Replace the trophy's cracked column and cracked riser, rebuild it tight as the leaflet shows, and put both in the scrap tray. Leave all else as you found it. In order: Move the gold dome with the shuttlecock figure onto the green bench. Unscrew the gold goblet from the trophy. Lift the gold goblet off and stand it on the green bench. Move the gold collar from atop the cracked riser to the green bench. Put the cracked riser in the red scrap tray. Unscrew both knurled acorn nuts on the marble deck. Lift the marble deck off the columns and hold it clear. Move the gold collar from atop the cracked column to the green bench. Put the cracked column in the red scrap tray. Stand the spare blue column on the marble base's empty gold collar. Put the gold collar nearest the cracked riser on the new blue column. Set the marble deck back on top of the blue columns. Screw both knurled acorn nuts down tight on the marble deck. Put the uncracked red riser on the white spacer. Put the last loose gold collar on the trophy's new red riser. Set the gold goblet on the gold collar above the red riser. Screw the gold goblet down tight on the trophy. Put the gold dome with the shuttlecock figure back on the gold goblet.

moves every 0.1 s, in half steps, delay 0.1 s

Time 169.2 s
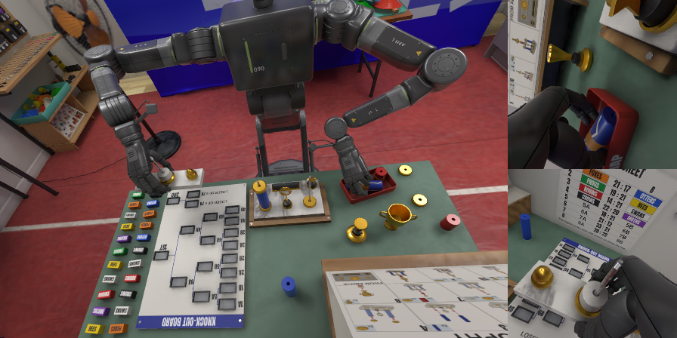C554 R411632342530596500500500400050t515514625i521579625m504579625r488579622l472578609e357587435 L558686357553584493512500599048t517484624i524425626m506418626r490460566l479461560e608615398

L502460502t500501501m500501500
L502456504t497495500m500506499
L502458504t496494500m500511499
L502472502t498495499m500506499
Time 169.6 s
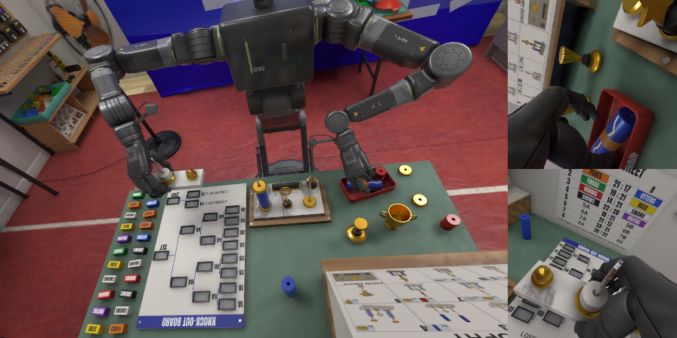C554 R411632342530596500500500400050t515514625i521579625m504579625r488579622l472578609e357587435 L558678357553584493512500599047t516484625i524425626m506420626r490460566l479461560e609611399

Li500501499m500502499
Lt501487498i499506499m500505498r500500499l500500498
L502498500t500501500i499500500m500501500r500500501l500501500
Lt500505500i500495500m500499500r500500501
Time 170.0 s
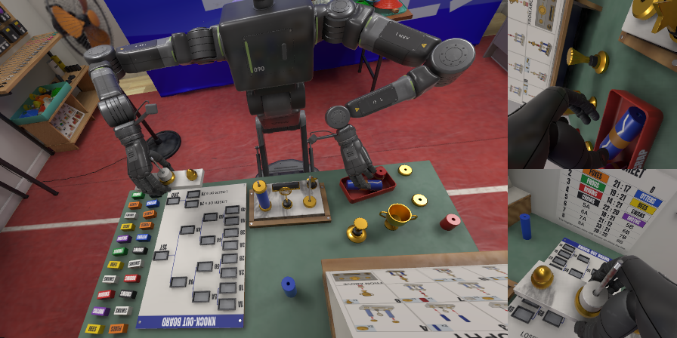C554 R411632342530596500500500400050t515514625i521579625m504579625r488579622l472578609e357587435 L558677357553584494512500599034t516476624i523429625m506426624r490460565l479461559e610611399

L488492487500500504500t499513501i500489501m500491501l500500501
L468486471501502508500t500514500i500486500m500488500e481490476
L448478452501504512500t500510500i500490500e470486463
L434472437502504516500m500495500
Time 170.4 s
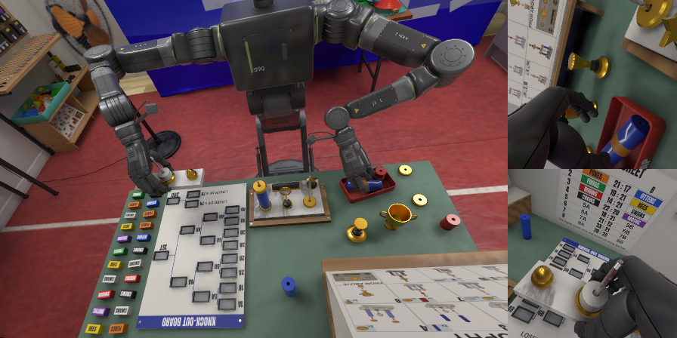C554 R411632342529596500500500400050t515514625i521579625m504579625r488579622l472578609e357587435 L551675351549587494513500599064t515492624i523414625m506414625r490460566l478461560e606609394

L427468430502504520500
L428468432502504520500
L427468430502506520500
L427470430502506520500e456488465
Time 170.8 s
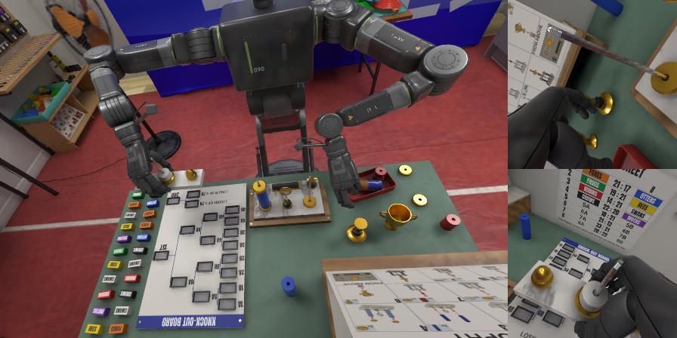C554 R411632342530596500500500400050t515514625i521579625m504579625r488579622l472578609e357587435 L537669337538592495516499599067t515494624i523412625m506412625r490460566l478461560e596608386

L427472430502504520500e447490464
L427474430502504520500e446492466
L425478428502506520500
L427480430502506520500
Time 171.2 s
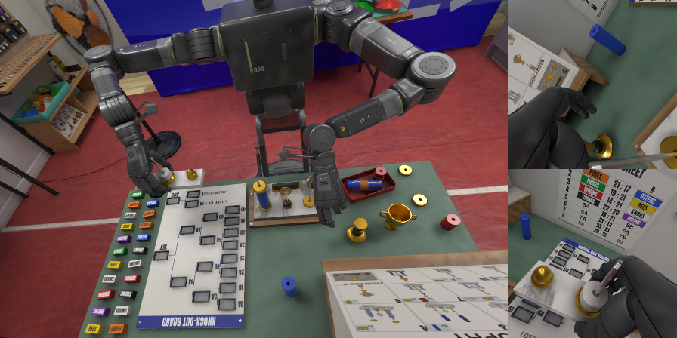C554 R411632342529596500500500400050t515514625i521579625m504579625r488579622l472578609e357587435 L520664321525597496519499598067t515494624i523412625m506412625r490460566l478461560e584606378

L427480430502504520500
L427482430502504520500
L427484430502504520500
L430486432502504518500
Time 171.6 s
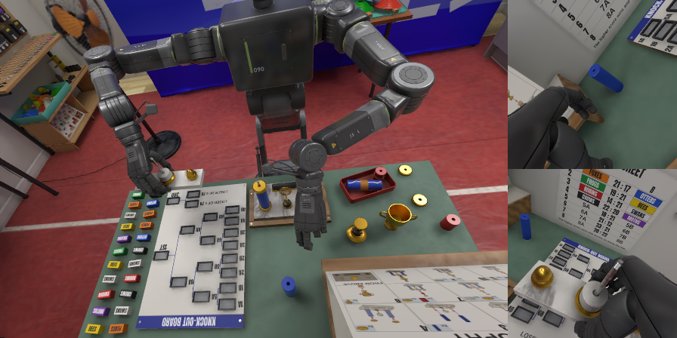C554 R411632342529596500500500400050t515514625i521579625m504579625r488579622l472578609e357587435 L501660304509600499523499597067t515494624i523412625m506412625r490460566l478461560e569607373

L443488444502504516500
L459490460499504512500
L479494478
L495496495498500502500
